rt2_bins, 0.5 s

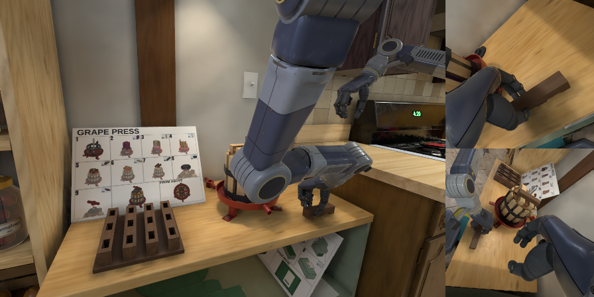R 388 -270 342, 0 0 -100, 26 97 0, 32, tips 15 23 124, 24 70 125, 6 70 125, -10 40 66, -21 39 60. L 343 -111 34, 0 0 -100, -100 0 0, 21, tips 15 -30 124, 23 -65 125, 6 -65 125, -10 -40 62, -21 -40 56. Base. Camera -131 421 383, 90 -38 -23, -38 -92 4

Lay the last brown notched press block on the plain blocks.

0 128 128 128 128 128 128 171 128 128 128 128 128 128 128 128 128 128 128 128 128 128 128 128 128 213 128 128 128 239 128 128 128 128 129 128 128 128 128 128 128 125 128 128 126 128 128 128
